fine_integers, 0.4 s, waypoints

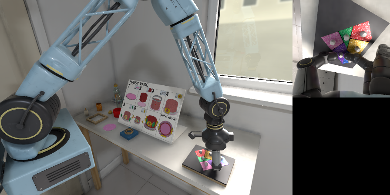R 628 -257 787, 11 -8 -99, 82 58 4, 17, tips 0 -22 157, 30 113 166, 0 18 160, -30 113 165. Camera 102 -534 1326, 52 76 -38, 81 -58 -6
62762,-25738,78675,13886,26709,-347,1726,0,-2213,15741,3034,11348,16645,0,1843,16041,-3034,11331,16539

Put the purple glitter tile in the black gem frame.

63086,-24397,82784,13347,25887,-118,1727,0,-2113,15741,3034,12048,16045,0,1857,16033,-3034,12254,15878
